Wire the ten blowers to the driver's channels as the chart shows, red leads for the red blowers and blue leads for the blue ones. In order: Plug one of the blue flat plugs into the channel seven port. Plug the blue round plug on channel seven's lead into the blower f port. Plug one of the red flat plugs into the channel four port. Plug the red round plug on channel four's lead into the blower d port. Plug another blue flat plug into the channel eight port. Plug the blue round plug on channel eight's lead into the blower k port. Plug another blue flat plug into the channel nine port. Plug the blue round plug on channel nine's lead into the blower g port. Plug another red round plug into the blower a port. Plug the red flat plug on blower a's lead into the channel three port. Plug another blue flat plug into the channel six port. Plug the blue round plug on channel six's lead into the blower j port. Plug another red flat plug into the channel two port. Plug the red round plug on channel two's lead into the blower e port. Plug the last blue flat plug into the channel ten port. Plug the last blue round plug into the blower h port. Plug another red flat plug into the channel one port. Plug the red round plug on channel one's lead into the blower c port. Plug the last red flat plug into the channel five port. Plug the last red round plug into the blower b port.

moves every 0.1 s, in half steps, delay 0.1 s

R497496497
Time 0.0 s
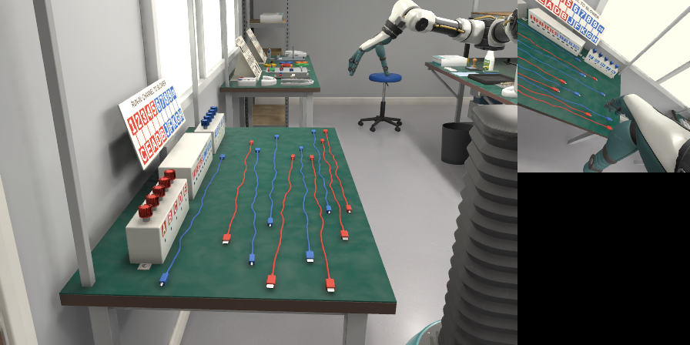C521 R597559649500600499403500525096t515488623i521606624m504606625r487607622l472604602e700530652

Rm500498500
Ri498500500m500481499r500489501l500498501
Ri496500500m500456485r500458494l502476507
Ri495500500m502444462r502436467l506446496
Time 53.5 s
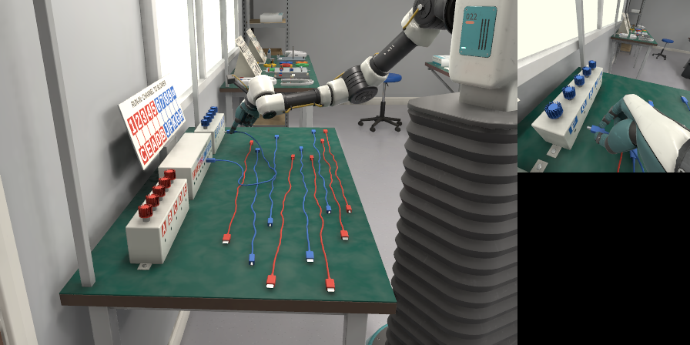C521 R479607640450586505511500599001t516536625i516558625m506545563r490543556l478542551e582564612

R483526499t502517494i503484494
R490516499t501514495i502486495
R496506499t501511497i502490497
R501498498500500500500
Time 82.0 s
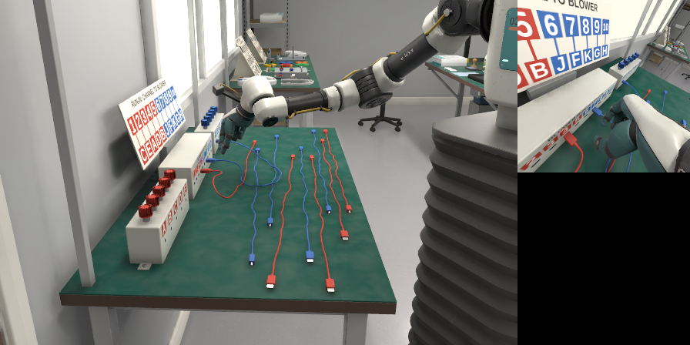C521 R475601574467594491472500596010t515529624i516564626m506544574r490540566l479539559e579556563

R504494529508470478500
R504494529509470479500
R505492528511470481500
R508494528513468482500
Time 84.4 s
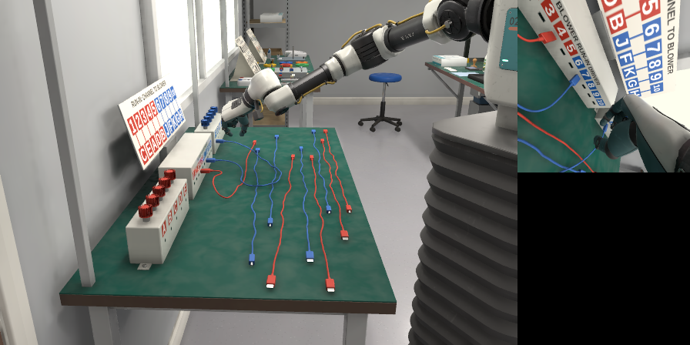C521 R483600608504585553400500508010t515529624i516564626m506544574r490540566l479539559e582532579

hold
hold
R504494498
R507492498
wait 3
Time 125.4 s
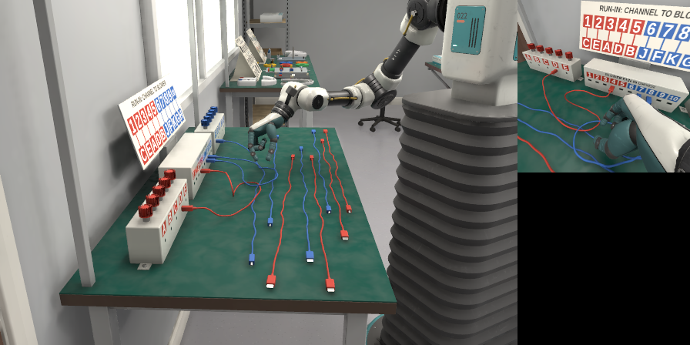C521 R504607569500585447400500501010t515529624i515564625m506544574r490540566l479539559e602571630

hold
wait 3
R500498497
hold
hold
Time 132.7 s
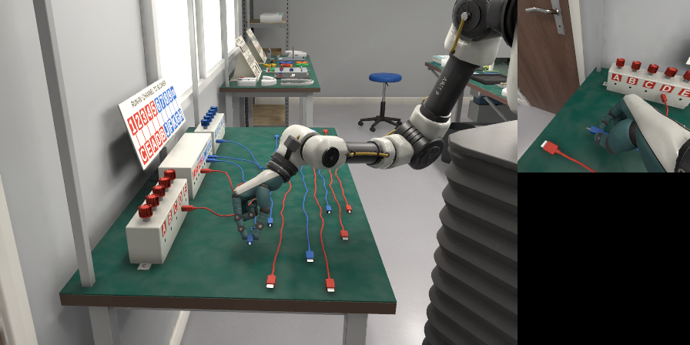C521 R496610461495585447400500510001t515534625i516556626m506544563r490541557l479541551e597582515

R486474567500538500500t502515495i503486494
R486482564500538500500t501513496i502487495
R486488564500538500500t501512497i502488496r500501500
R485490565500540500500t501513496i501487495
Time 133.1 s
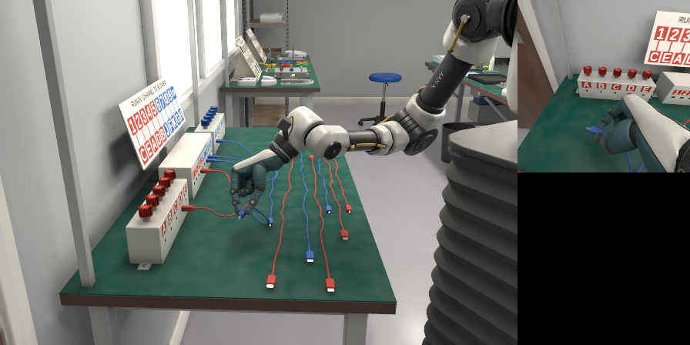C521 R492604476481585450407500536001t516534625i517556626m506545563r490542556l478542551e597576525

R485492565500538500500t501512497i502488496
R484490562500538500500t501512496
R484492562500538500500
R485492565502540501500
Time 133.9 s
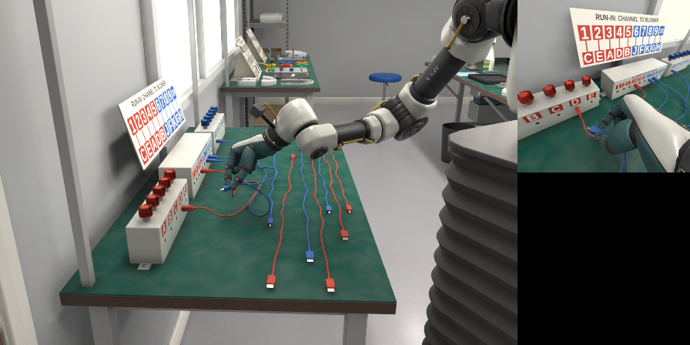C521 R484601505457585469442500581001t516534625i516556626m506545563r490543556l478542551e593570533

R483492564500538500500
R483492564503538500500
R483490564503540500500
R484490562500540500500
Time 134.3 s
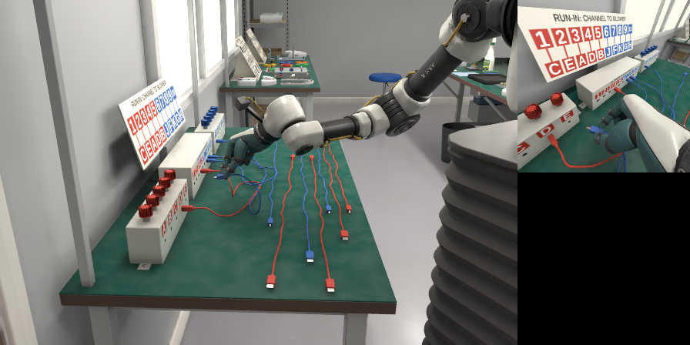C521 R480600520450585482466500594001t516534625i516556626m506545563r490543556l478542551e588567534

R484490560500538500500t501512496
R485492558500536500500
R486492551502530501500t501513496i502486495
R488492542502526501500t501512496i502487495
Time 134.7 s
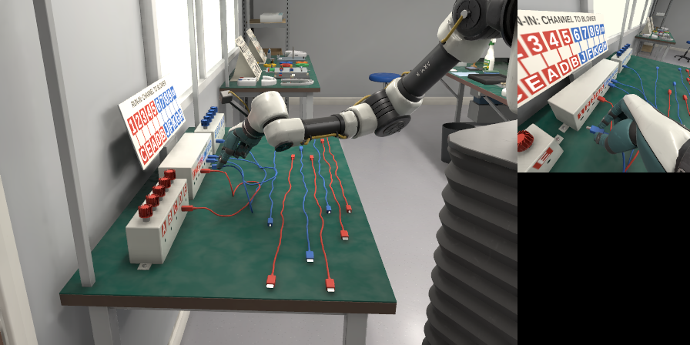C521 R476599534447585496494501600001t516535625i516557626m506545563r490543556l478542551e581567531

R494494526501518498500
hold
hold
hold
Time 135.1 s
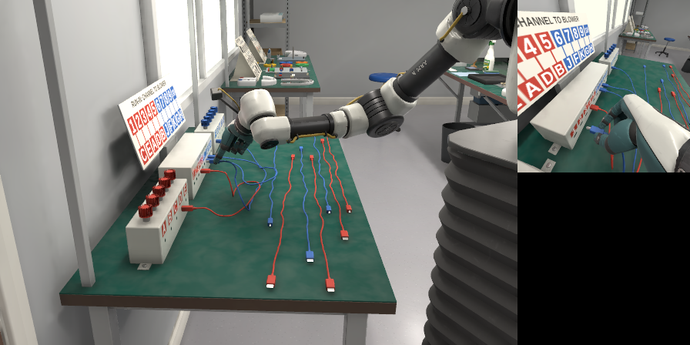C521 R474598540448585503507500600001t516534625i516556626m506545563r490543556l478542551e577566528

hold
hold
B499499500
B498496500
B496493500
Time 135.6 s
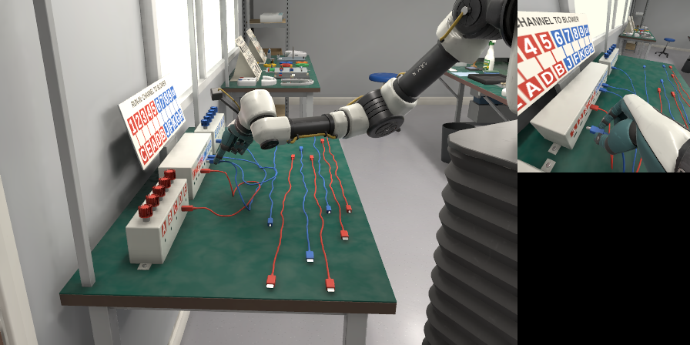C521 R474598540448585504507500600001t516534625i516556626m506545563r490543556l478542551e577566528

B495491500
B493488500
B492485500
B490483500
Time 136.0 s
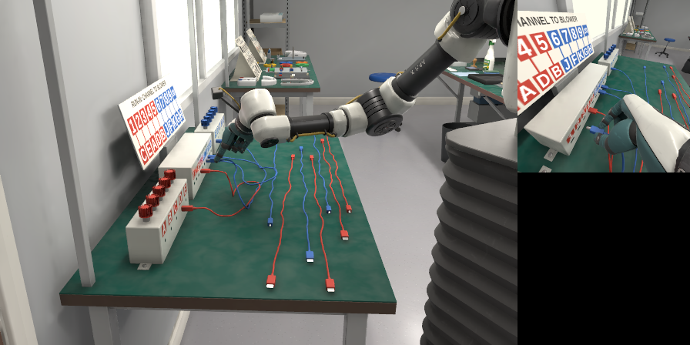C521 R475598545448585504507500600001t516534625i516556626m506545563r490543556l478542551e578566532

B489481500
B487478500
B486476500
B485474500
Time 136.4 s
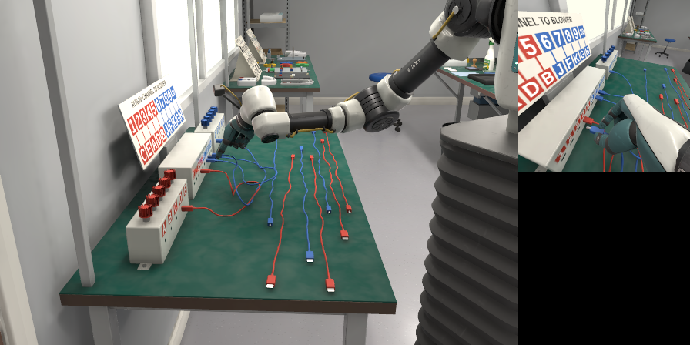C521 R475598554448585504507500600001t516534625i516556626m506545563r490543556l478542551e578566542

B484472500
B483470500
B482468500
B481466499
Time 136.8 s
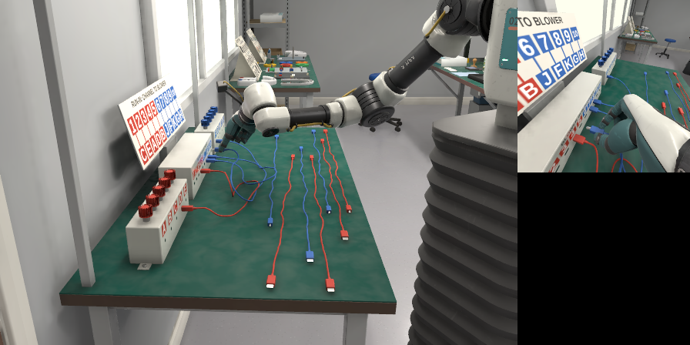C521 R476598568448585504507500600001t516534625i516556626m506545563r490543556l478542551e579566556

B479465499
R502496501 B479464500
B479463500
B478461500
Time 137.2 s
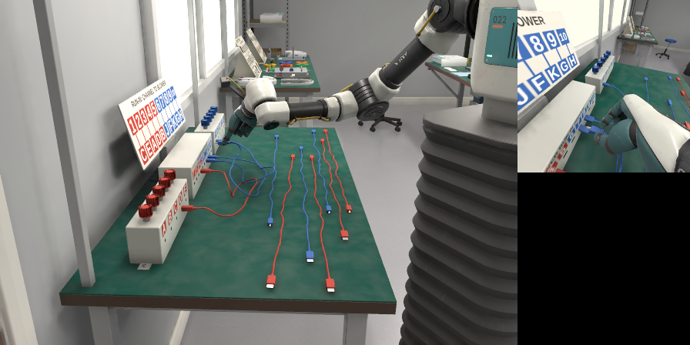C521 R477598585448585504507500600001t516534625i516556626m506545563r490543556l478542551e580566573

B478461500
B477460500
B477460499
B476460499
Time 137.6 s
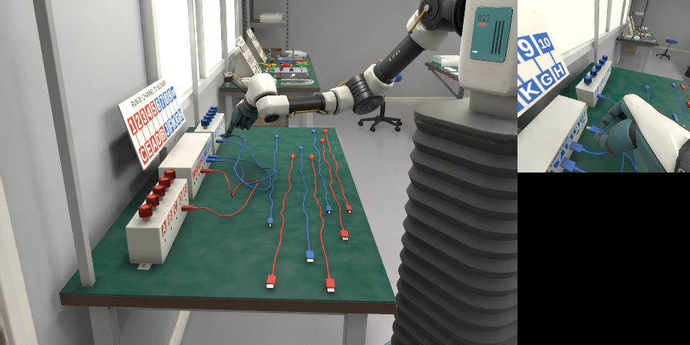C521 R478598605448585504507500600001t516534625i516556626m506545563r490543556l478542551e581566592

B477460500
B477459500
B477460500
B477461500
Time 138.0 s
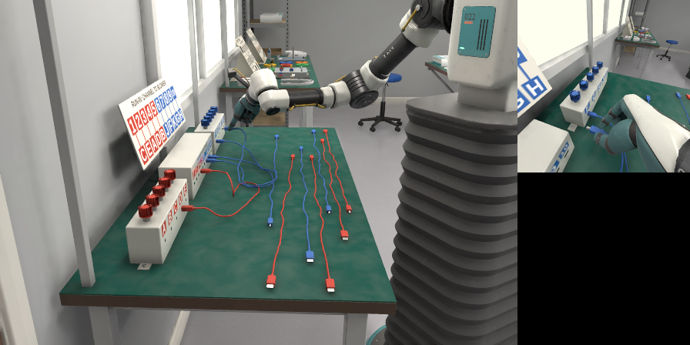C521 R479598625448585504507500600001t516534625i516556626m506545563r490543556l478542551e582566613

B478461500
B479462500
B479463500
B479465500
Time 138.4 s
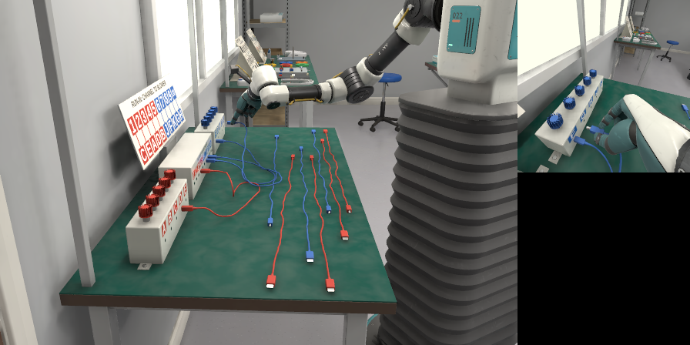C521 R481598645448585504507500600001t516534625i516556626m506545563r490543556l478542551e583566632

B480466500
B481467500
B482468499
B483471499
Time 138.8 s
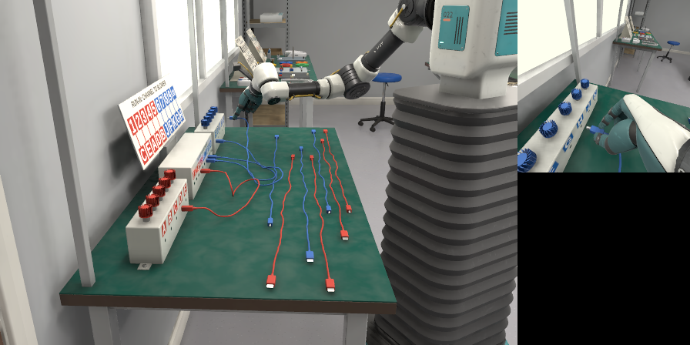C521 R482598662448585504507500600001t516534625i516556626m506545563r490543556l478542551e584566649

B485473500
B486475500
B487477500
B488479500
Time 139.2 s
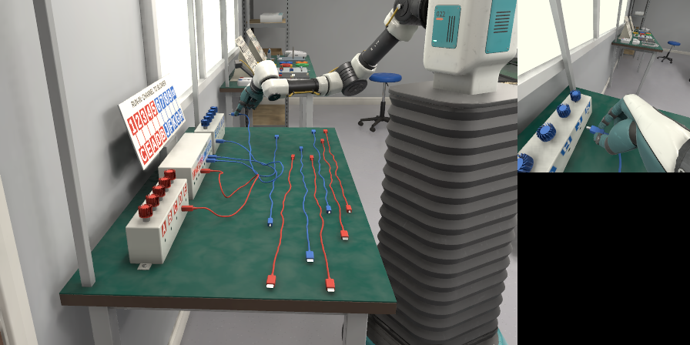C521 R483598676448585504507500600001t516534625i516556626m506545563r490543556l478542551e585566663

B489481500
B490484500
B492487500
B494489500
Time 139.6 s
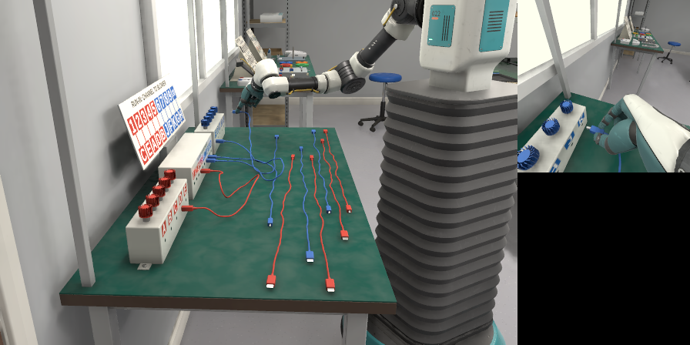C521 R483598685448585504507500600001t516534625i516556626m506545563r490543556l478542551e586566673

B496491500
B497495500
B498498500
hold
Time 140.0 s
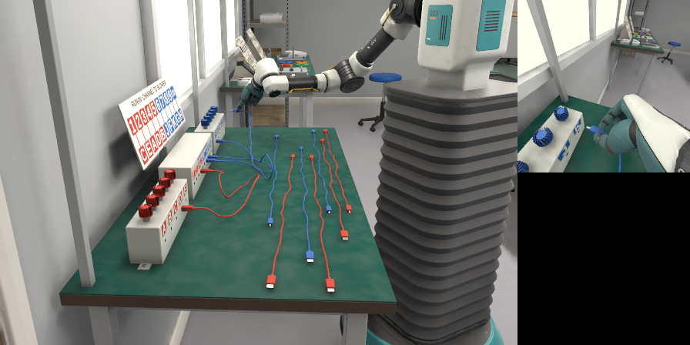C521 R483598690448585504507500600001t516534625i516556626m506545563r490543556l478542551e586566677

hold
hold
hold
hold
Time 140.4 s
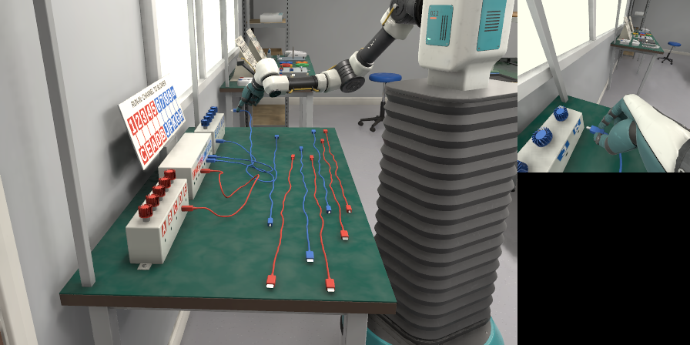C521 R484598689448585504507500600001t516534625i516556626m506545563r490543556l478542551e586566677

hold
hold
R501498498
R503510503t500512497
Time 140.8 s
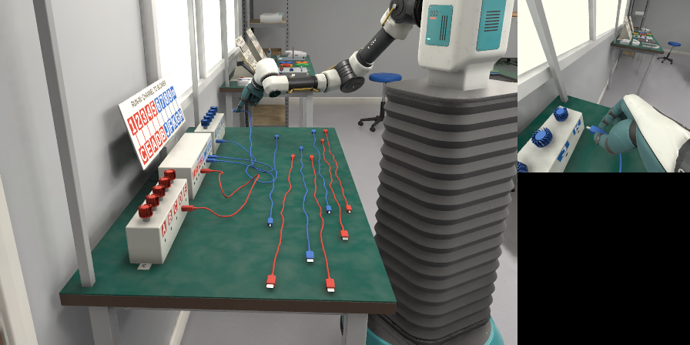C521 R483598690448585504507500600001t516534625i516556626m506545563r490543556l478542551e586566677

R505526507500500497500
R498542509
R488548508500498497500
R482546506
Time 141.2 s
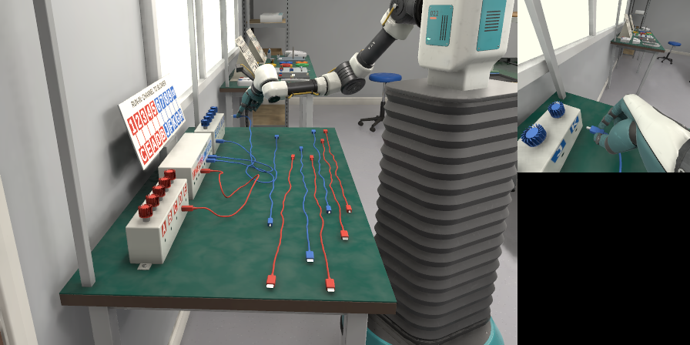C521 R483605691449586503507500600002t516534625i516556626m506545563r490543556l478542551e586568675

R479536503t500514495i502487495
R482526500t501513496i502488496
R488514498
R497506497
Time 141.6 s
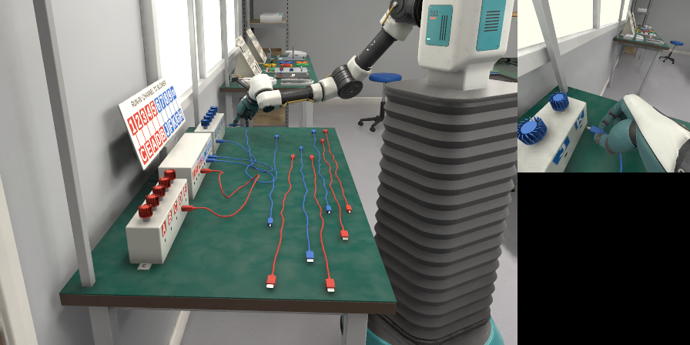C521 R479613692450586503506500600001t516534625i516556626m506545563r490543556l478542551e583570668

hold
hold
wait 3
R502494501
hold
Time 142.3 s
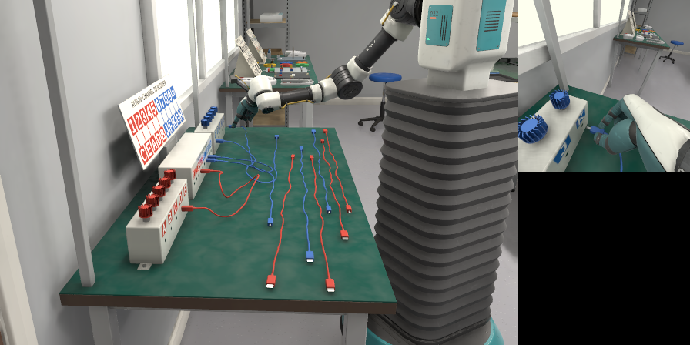C521 R478614692450586503506500600001t516534625i516556626m506545563r490543556l478542551e582570667

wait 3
R500496497
R497496497502500501500
R496498499
R496498499
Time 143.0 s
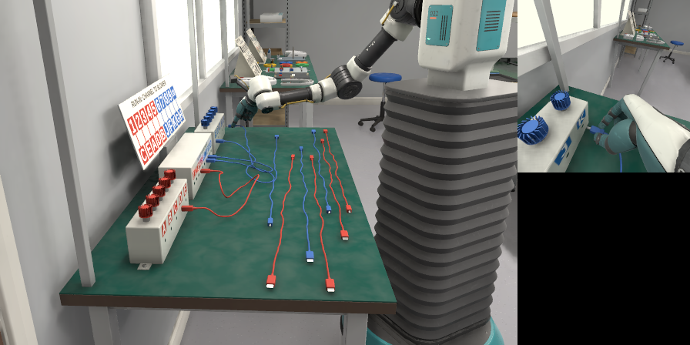C521 R478614692449586503506500600001t516534625i516556626m506545563r490543556l478542551e582570667

R493496499
R490496499
R490496497499502502500
R493496496500504500500
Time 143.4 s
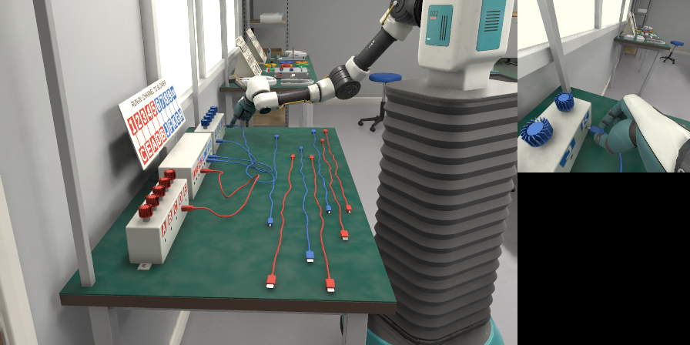C521 R476614692449586504506500600001t516534625i516556626m506545563r490543556l478542551e580570665

R494496498500504500500i502486495
R497496497t502515495i503484493
Rt503518494i504482492
Rt503520493i504480491
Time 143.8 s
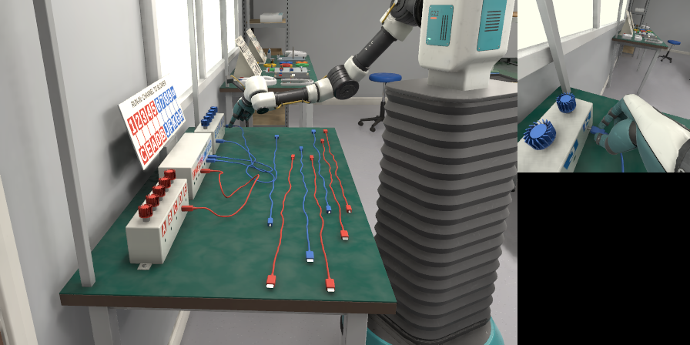C521 R475614692449586505509500600001t515534625i516556626m506545563r490543556l478542551e578570663

Rt503522492i503478490
Rt503524491i501476489
Ri505477489
hold
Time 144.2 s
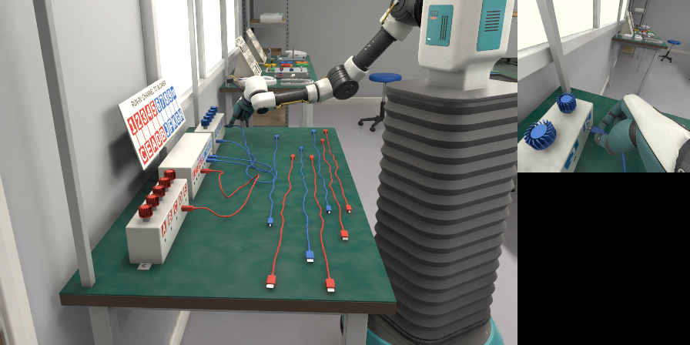C521 R475614692449586505509500600001t515534625i516555625m506545563r490543556l478542551e578570663

Rt504526489i505475488
R495498496502504501500t505530487i506472485
R493498496502508501500t505531486i506471485
R488496495499508502500
